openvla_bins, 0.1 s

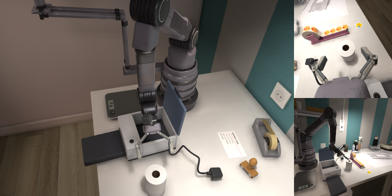R 29 185 719, 15 98 -13, -98 13 -15, 92. Camera 1525, 0 -72 -69

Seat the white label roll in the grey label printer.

128 131 129 129 129 128 255
